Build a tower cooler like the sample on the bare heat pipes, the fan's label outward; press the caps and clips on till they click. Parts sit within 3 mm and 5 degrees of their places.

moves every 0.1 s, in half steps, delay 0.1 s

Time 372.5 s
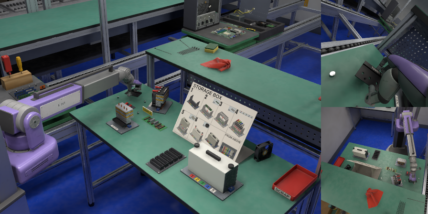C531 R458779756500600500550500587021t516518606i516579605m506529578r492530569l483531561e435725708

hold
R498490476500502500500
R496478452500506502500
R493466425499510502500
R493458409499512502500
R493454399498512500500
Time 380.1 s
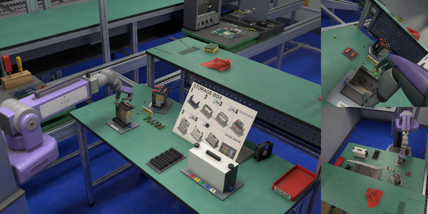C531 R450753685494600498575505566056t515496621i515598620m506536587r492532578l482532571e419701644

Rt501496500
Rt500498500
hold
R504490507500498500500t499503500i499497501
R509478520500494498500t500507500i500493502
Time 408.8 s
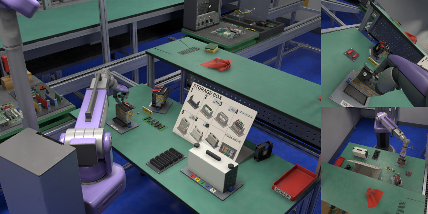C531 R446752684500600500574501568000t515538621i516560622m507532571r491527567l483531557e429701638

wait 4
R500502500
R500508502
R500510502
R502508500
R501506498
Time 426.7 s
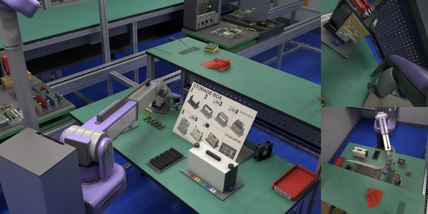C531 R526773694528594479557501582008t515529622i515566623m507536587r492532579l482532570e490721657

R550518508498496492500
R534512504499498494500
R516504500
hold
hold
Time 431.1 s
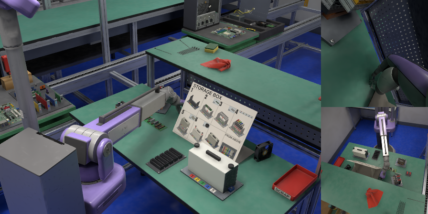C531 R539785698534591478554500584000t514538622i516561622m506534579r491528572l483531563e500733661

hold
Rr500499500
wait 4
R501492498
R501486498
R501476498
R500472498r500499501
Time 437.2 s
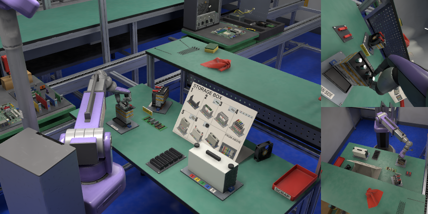C531 R454755677527591469574501567000t514536622i516561622m506533579r491526574l483531563e424706646

Rt500499500
Rt500495500i499505501m500500501
Rt500491500i499508500m500501504r500503502l499500504
Rt501491500m500502506r500504503l499501506
Ri500504500m500501503r500504503
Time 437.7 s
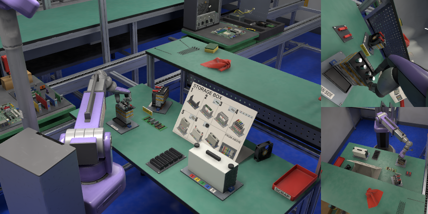C531 R454755677527591469574501567007t514528622i515566623m506534583r491528576l483532567e424706646

Ri500504500m500502504
Ri499505500l500500502
Rr500501500l500500502
Ri499506501
hold
hold
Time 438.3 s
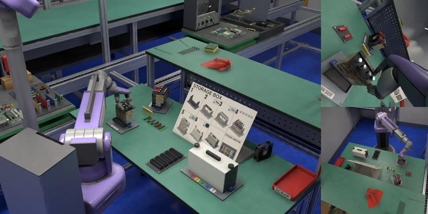C531 R454755677527591469574501567011t515526622i515567623m506536586r491531579l482532570e424706646

Ri499507500
R502496500
R502484500i499508500
R502470500
R501464498i500503500
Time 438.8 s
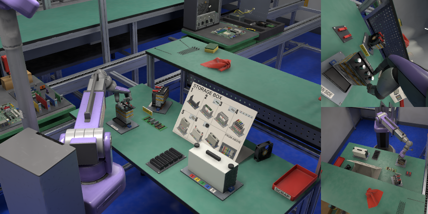C531 R454753677527591469574501567015t515526622i514574623m506536587r491531579l482532570e424704646

R501468498i501497500
R501482498i501496500
R501492498i500497500
Ri500498500
hold
hold
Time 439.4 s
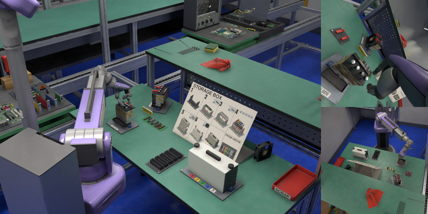C531 R454749676527591469574501567013t515525622i515570623m506536587r491531579l482532570e424701645

Rt504502500i500504500m500500501
Rt528515498i500521499m499507515r499503506l500501502
Rt547534487i503550487m497547536r497522529l497506514
Rt545551471i508559474m497586526r491570537l487535531
Rt519558459i509543474m500594497r493595512l479571520
Rt492549462i508520484r495582484l481576495
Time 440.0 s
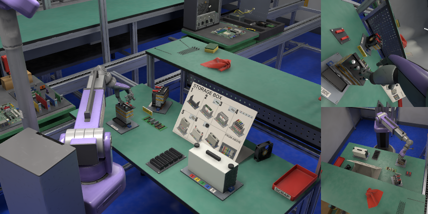C531 R454749677527591469574501567028t563556610i518618612m503582623r488557611l479542588e424701645

Rt487527478m501526484l487550481
Rt493509493i503504495m500510491r500515487l499517488
Rt495502501m500508492r500505495l501506494
R505500497506500500500i501503497r500503497l501504496
R513504495514500498500t497501500i500502498
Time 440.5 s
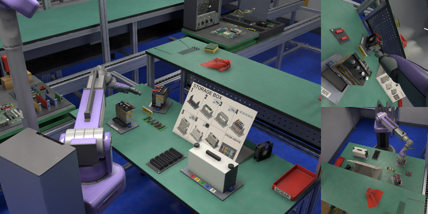C531 R454749677527591469574501567025t559603574i527639593m504647601r483640594l460617585e424701645

R522510490524500496500
R528514489532498496500
R532518488536496495500l500500499
R534518487536496495500
R534518487536496495500
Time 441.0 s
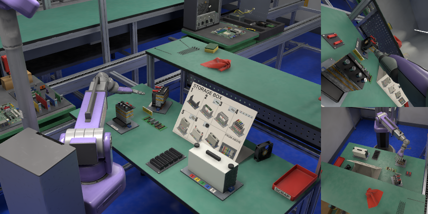C531 R459752676530595489573484566027t556604574i527641591m504650597r483642593l460620581e428706634

R532518488536494495500
R532520488536492495500
R534520489535490493500
R524528496532492494500
R508540506524494496500
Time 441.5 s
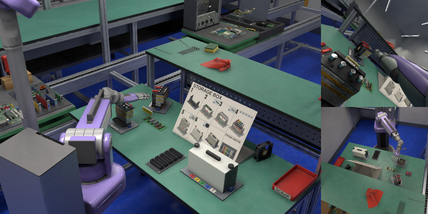C531 R468757674535592520568461562027t556604574i527641591m504650597r483642593l460621581e434717619

R497544513516496498500
R493536512
R494522508
hold
R500500498
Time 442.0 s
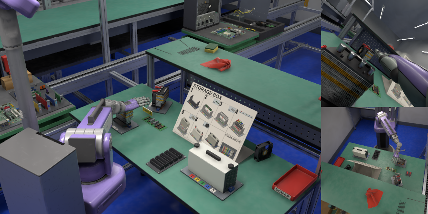C531 R468766677536588532565452559027t556604574i527641591m504650597r483642593l460621581e434728618

hold
hold
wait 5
R497502505502498500500
R493506512
R491508515
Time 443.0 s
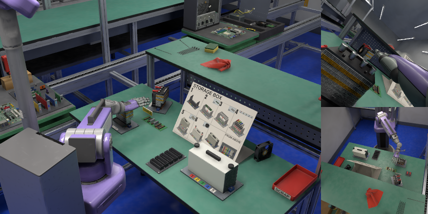C531 R467766678536587533565452559027t556604574i527641591m504650597r483642593l460621581e434729618

R491508513
R494508508
R499508502
R502508500
R501508498
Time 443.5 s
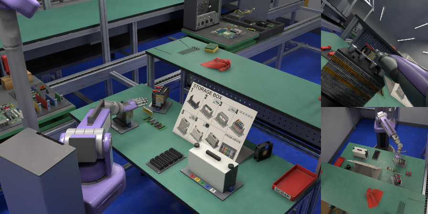C531 R465769680536587533564451559027t556604574i527641591m504650597r483642593l460621581e432731621

R502508500501500498500t499501500
R502510500501500496500
R502514501500500494500
R504516501t501500500
R507520502500500494500t501499500
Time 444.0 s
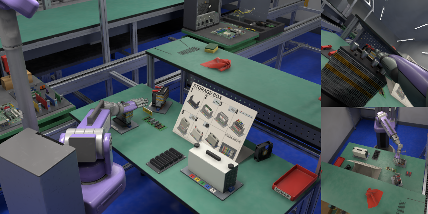C531 R465770681537587533564450559026t555604574i527641591m504650597r483642593l460621581e432733621

R507520502
R507520502500500494500t497501501
Rt493502501
Rt495502501
Rt496501501
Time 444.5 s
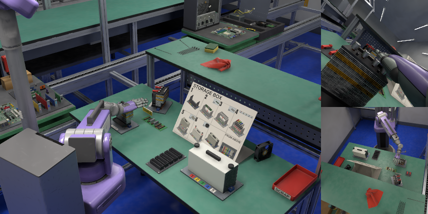C531 R465770681537587533563450559026t555604574i527641591m504650597r483642593l460621581e432733621

Rt501499501
R507514502503500495500
R504506499502500500500t502498500
R502496500502500501500t503498500
R502488500t502499500
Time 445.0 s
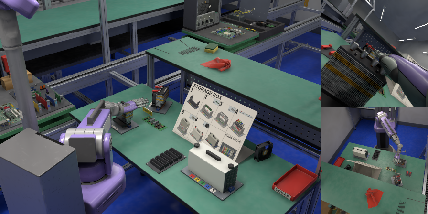C531 R465770680535588533565452559027t554604575i527641591m504650597r483642593l460621581e433732621

R497484503501500498500t505498500
R490488509t501500500
R484494517t500501500
R482498519
R487500514
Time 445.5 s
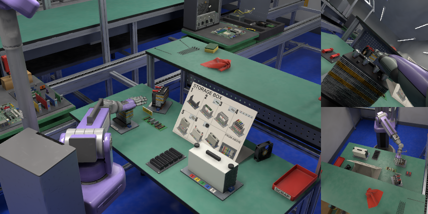C531 R463768683536587533564451559027t557603575i527641591m504650597r483642593l460621581e431730622

R493504506
R498508500
R502510500
R502510500
R502510500500500498500
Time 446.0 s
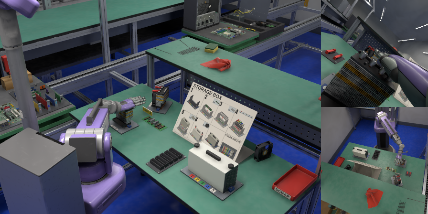C531 R461769685536587533564451559027t556604575i527641591m504650597r483642593l460621581e429732625

R502512501501500496500
R504514501500500494500t501500500
R505518503500500494500
R505520503t502499500
R505520503500502494500t499500500
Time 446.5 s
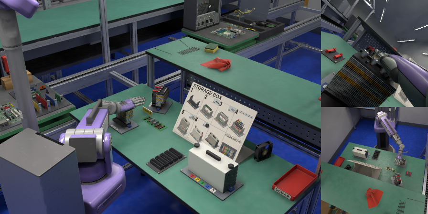C531 R461770685537587534563450559027t556604574i527641591m504650597r483642593l460621581e429733625

Rt500499500
Rt500499500
Rt501499500
Rt504499500
R503518505500500492500t505498500
R500510502501500496500
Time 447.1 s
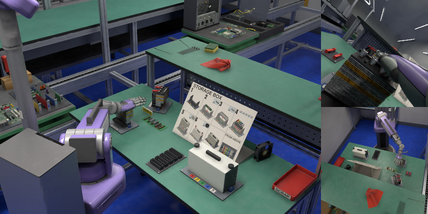C531 R462770685536587534564451559026t553605574i527641591m504650597r483642593l460621581e429733625

R500500500500500500500t503499501
R498492500t505498501
R498484500t503499501
R492486508t500500501
R486492516500502498500t498501500
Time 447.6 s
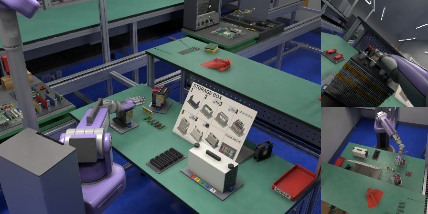C531 R461768685535587533564451559028t558603575i527641591m504650597r483642593l460621581e429731625

R481498521
R482498519500500500500t498501499
R488502511t501500500
R495506503t499500500
R500510498
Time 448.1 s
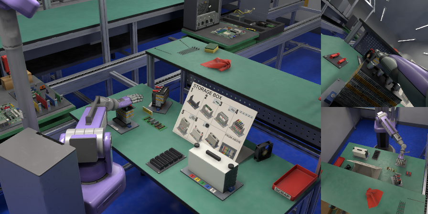C531 R457768690536587533564451559027t556604574i527641591m504650597r483642593l460621581e425731630

R501510498
R502510500501500498500
R502510501t499501500
R504514501501500496500
R504516501500500494500t501500500
